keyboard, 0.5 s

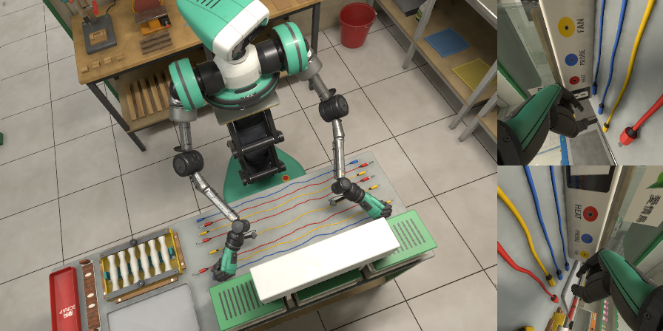R -294 1318 217, -80 53 -27, 31 0 -95, 7, tips 15 31 125, 16 62 126, 6 44 74, -10 40 66, -22 39 60. L 382 1319 453, 81 53 24, -30 2 95, 7, tips 15 -31 124, 15 -63 125, 6 -44 74, -10 -40 66, -22 -39 60. Base. Camera 1370, -11 88 45, 99 12 0

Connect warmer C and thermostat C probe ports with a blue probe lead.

R> d4 f41 s3 x1 L> a5 f39 s1 q3 x1
